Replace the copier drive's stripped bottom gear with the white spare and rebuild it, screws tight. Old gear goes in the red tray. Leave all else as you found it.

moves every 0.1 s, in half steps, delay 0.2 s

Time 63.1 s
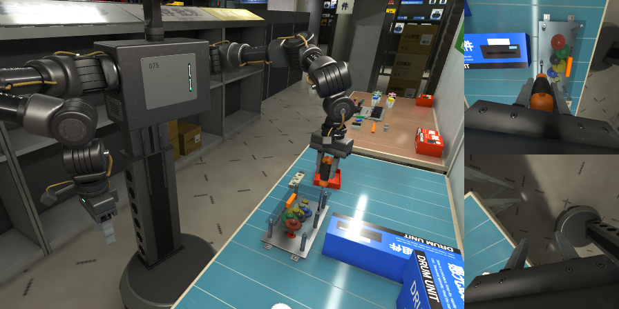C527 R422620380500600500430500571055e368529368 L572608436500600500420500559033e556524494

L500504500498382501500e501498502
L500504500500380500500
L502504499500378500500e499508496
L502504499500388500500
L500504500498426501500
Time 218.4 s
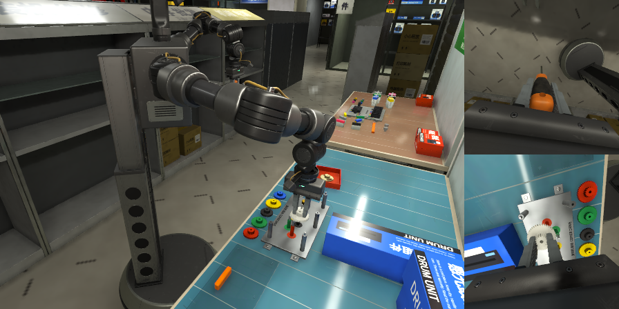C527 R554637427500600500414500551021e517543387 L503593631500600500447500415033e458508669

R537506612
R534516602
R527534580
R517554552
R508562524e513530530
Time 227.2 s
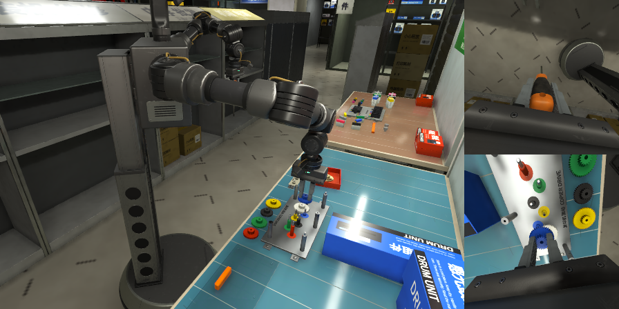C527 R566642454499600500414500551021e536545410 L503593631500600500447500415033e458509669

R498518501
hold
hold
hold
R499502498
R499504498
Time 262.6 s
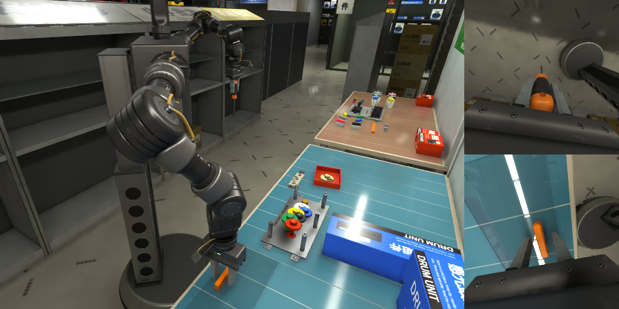C527 R495660383500600500414500551041e462542363 L503593631500600500447500415033e458508669

hold
hold
R500500500500500500460
hold
hold
hold
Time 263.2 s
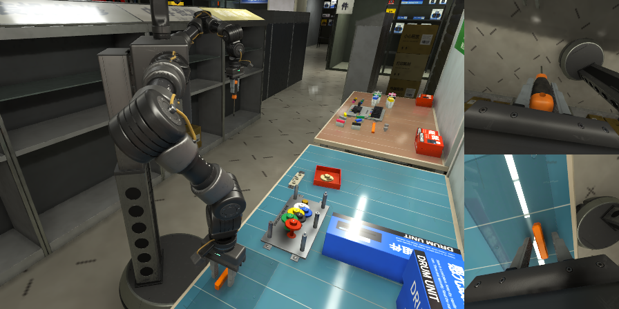C527 R495661383500600500414500551040e463541363 L503593631500600500447500415033e459508669

hold
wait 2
R500494500
R500486500
R500466500
R500446500
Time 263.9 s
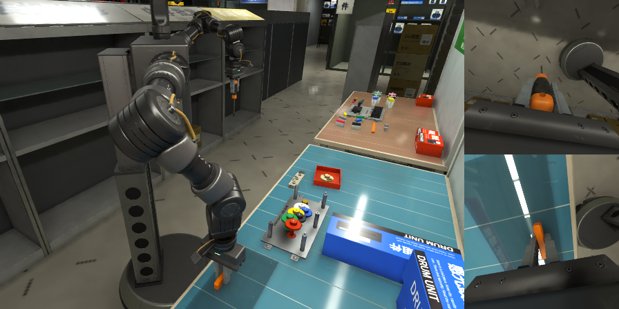C527 R495661383500600500414500551014e463541363 L503593631500600500447500415033e459508669

R500426500
R501418502
R507420510
R518432521e483496500
R539456546
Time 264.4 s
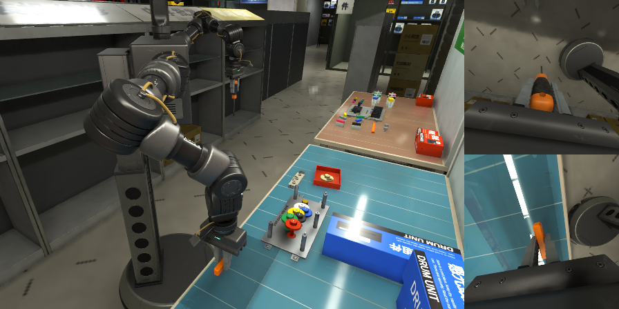C527 R495646383500600500414500551014e453537363 L503593631500600500447500415033e459508669

R560476567
R574490585
R580496593
R581498594
R581500594
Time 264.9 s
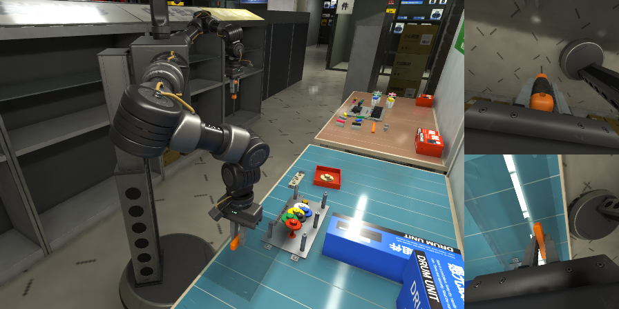C527 R507637397500600500414500551014e462539363 L503593631500600500447500415033e458508669

R581498594
R581498594
R582498596e618518557
R581498594e614508565
R581498594e610500573
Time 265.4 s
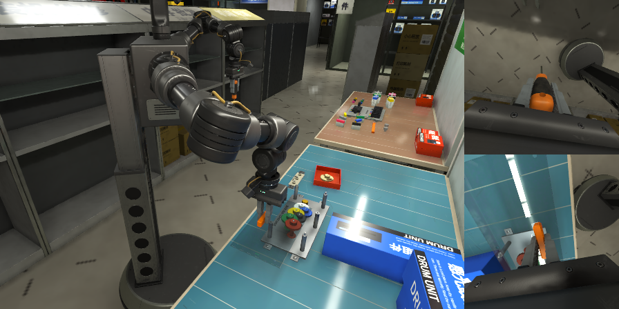C527 R527637419499600500414500551014e493546372 L503593631500600500447500415033e459508669

R578498594500500497500e603494580
R576498591e594484582
R568500581e579486578
R552504559e556496561
R532508536e532504539
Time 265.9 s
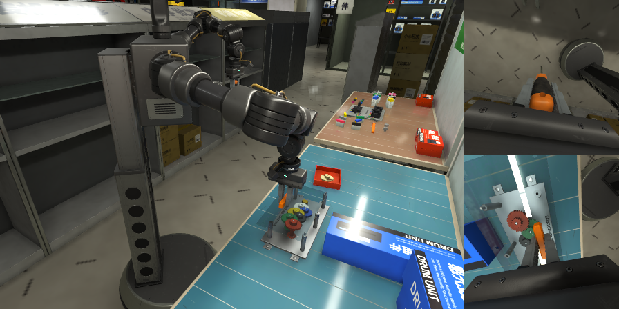C527 R544638440500600500414500551014e519546390 L503593631500600500447500415033e459507669

R512510513e513508518
R502504503e505504506
R499504498e502502503
hold
hold
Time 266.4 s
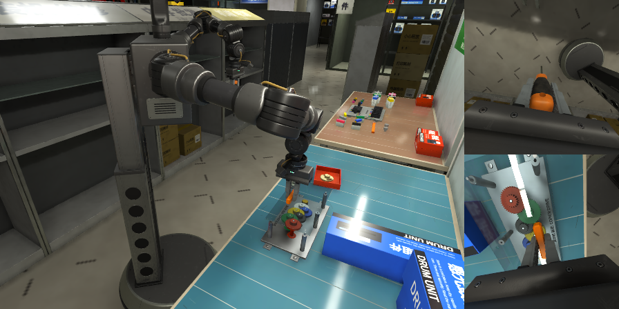C527 R552640448500600500414500551014e527546399 L503593631500600500447500415033e459507669

hold
hold
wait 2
R500500500
R500504500
R499508498500500500500
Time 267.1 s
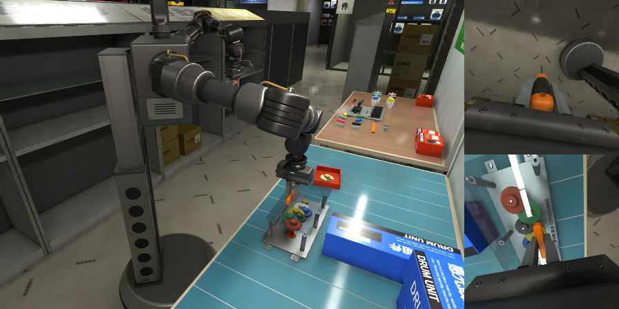C527 R552640448500600500414500551014e527546399 L503593631500600500447500415033e459507669

R499512498
R499512498
R500512500
R500508500
R498504501
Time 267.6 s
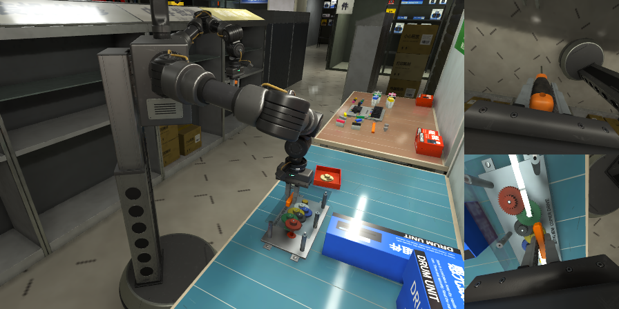C527 R552642448500600500414500551014e527547399 L503593631500600500447500415033e459507669

hold
R500500500
hold
hold
R500502500500500500526
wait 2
R500500500
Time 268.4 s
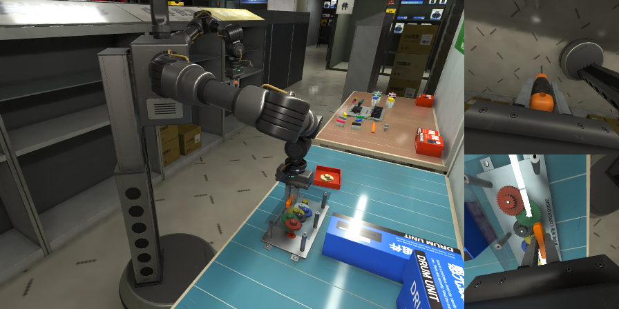C527 R552643448500600500414500551014e528548400 L503593631500600500447500415033e459507669

hold
hold
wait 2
R500492500
R501484502
R504472512
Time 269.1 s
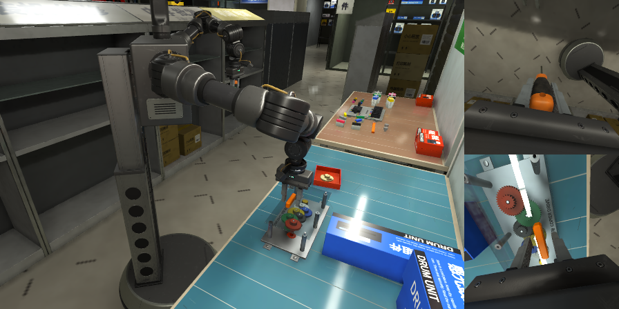C527 R552643448500600500414500551040e528548400 L503593631500600500447500415033e459507669

R508466524500500500484
R514466549e530476537
R524472572e544468562 Le498504501
R534484595e556478588
R540490610e556488601 Le503492500
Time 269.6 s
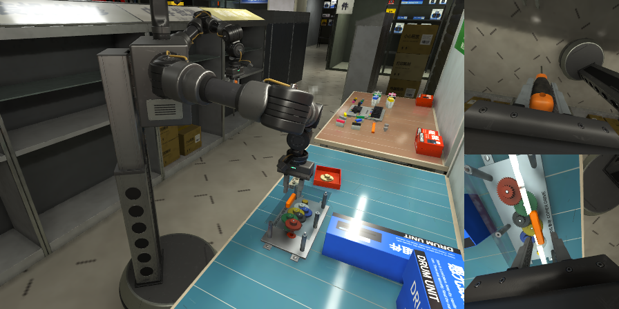C527 R554637455500600500414500551030e530545402 L503593631500600500447500415033e458508669

R538504617e550504610
R540498617e544502612 Le503496500
R539502618e538504617
R539502616e529506616
R542496619e524486625
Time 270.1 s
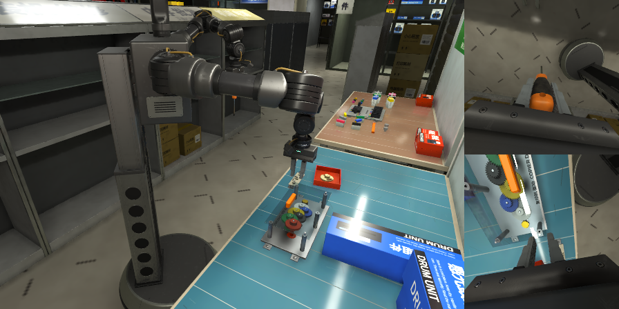C527 R562635478500600500414500551024e543542427 L503592631500600500447500415033e459507669

R539498616e515486626
R540500617e508494627
R541502614502500499500e499506626 Le500496500
R536514601
R530526587
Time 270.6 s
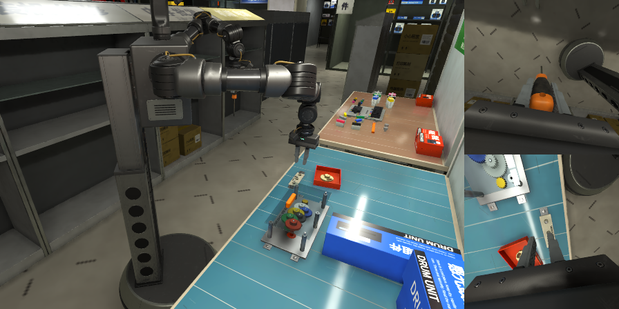C527 R573636510500600500414500551024e548541457 L503593631500600500447500415033e458508669

R519558558
R513574538
R505578514
R500570500
R498548494
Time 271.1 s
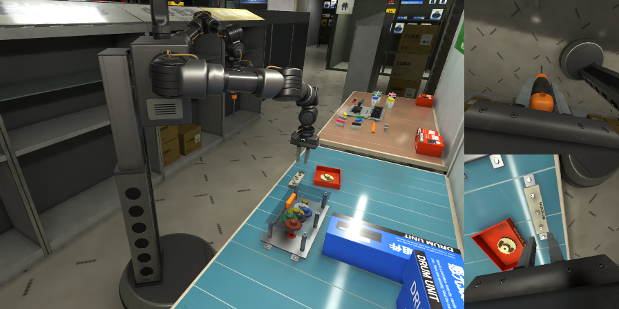C527 R579644526500600500414500551024e545549482 L503593631500600500447500415033e459508669

R498528494
R499512496
hold
hold
hold
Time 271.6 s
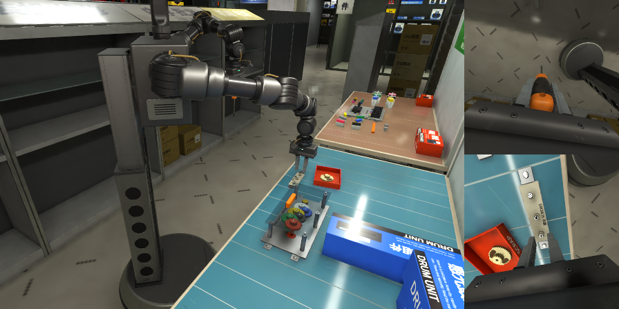C527 R578655525500600500414500551024e543557485 L503593631500600500447500415033e459508669

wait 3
R500504500
R499510498
R499516498
R499520498
R500516500
R500510500
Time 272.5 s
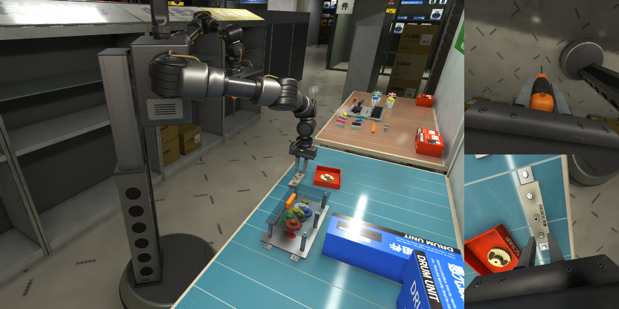C527 R578657525500600500414500551024e542558485 L503593631500600500447500415033e459508669

R500504500
hold
hold
R499500498500500500476
hold
hold
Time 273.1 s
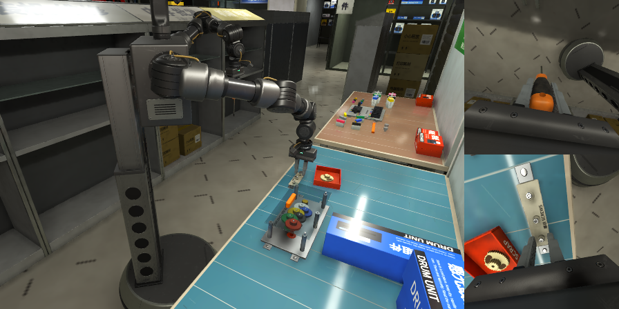C527 R578659525500600500414500551024e542560486 L503593631500600500447500415033e459508669

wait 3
R500498500
R500496500
R500488500
R500478500
R500460500
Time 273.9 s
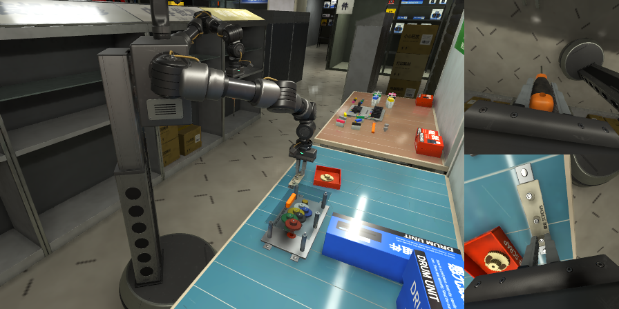C527 R578660525500600500414500551014e542560486 L503593631500600500447500415033e459508669

R500438500
R498416501
R493432498
R498440497
R500444490
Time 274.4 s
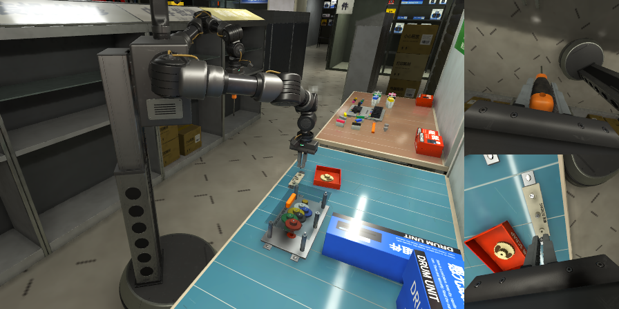C527 R578649525501600500414501551008e544553482 L502593631500600500447500415033e459508669

R494450472
R482462446
R473476420
R466488398
R466498385
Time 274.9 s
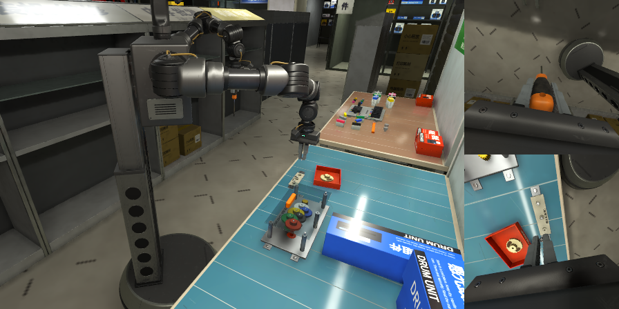C527 R576637519500600500414500551008e547544473 L503593631500600500447500415033e459508669

R464502382
R464502385
R463502390
R468504404
R475510424
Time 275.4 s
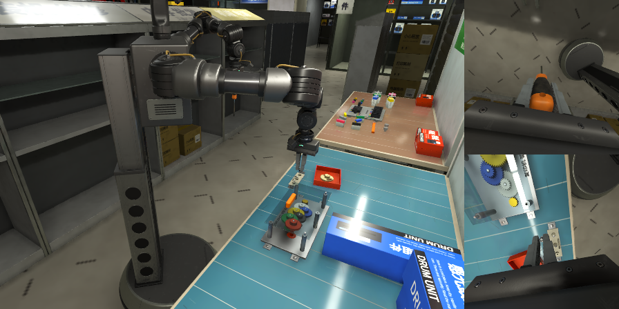C527 R569636494500600500414500551008e547542443 L503593631500600500447500415033e459508669

R484512449
R491512474
R497508492
hold
R500502500
